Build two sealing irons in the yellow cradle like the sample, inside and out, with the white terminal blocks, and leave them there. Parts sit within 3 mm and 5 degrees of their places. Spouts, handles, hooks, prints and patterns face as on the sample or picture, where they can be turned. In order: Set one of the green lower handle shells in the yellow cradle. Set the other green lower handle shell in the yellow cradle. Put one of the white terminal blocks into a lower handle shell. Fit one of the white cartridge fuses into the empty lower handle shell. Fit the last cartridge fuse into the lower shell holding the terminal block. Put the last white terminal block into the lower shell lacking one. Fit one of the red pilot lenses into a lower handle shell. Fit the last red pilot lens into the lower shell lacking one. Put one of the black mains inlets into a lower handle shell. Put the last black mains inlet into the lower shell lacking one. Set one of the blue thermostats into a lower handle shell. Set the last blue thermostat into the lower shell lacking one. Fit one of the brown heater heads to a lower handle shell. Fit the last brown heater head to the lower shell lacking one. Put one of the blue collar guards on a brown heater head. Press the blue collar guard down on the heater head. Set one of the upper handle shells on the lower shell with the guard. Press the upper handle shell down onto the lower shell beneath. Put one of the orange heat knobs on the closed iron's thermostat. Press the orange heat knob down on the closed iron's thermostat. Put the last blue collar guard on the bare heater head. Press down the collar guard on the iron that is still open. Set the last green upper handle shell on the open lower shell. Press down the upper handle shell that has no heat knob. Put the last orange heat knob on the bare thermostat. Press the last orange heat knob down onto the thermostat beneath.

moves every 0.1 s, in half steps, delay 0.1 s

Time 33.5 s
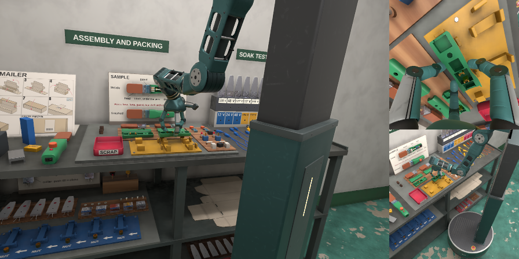C516 R481572503500600499433500426049t500473652i534519652m473516652e509508439

R501514498
R501516498
R500514500
R500508500
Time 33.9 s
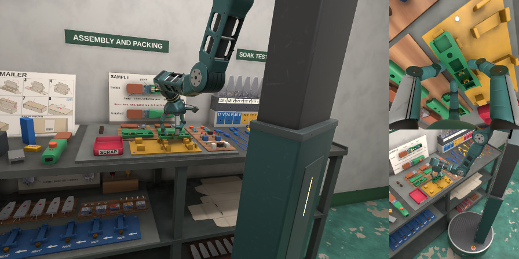C516 R481575503500600500433500425049t500473652i534519652m473516652e509508438

R500502500
hold
hold
Rt500487500i506503500m488507500
Rt500484499i509505500
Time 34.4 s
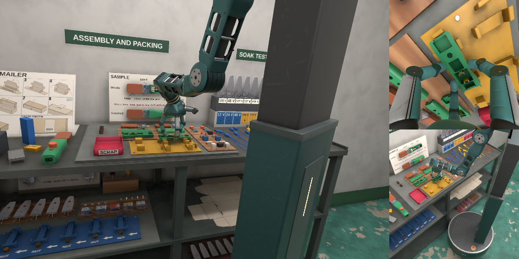C516 R481576503500600500433500425049t500472652i534520652m472516652e509508438

Rt500484499i511506500m488507500
Rt500484500i503502500m486508501
Rt500486502i497498500m483510502
Rt500492504i495497500m482510502
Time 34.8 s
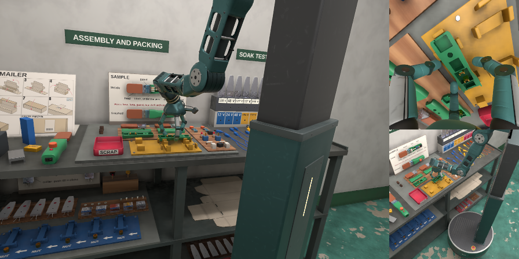C516 R481576503500600500433501425071t500454651i541524652m467519651e509508438

Rt500507502m482510501
Rt500513501i498499500m483510501
Rt500523497
Rt500525495m488507502
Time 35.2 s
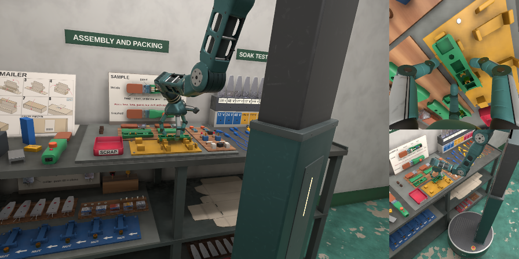C516 R481575504500600501433500426073t500460653i538522652m457525652e509508438

Rt500526492m504497501
Rt500506497m511494500
Rt500493500m512493499
Rt500482501
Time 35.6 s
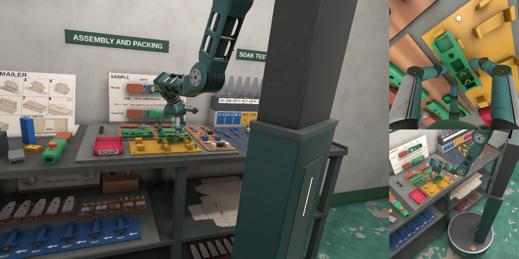C516 R481576504500600500433500425061t500477650i538522652m458524653e509508438

Rt500482500i499499500m504498499
Rt500487500m506497498
Rt500490500m506496498
Rt500496500m507496498
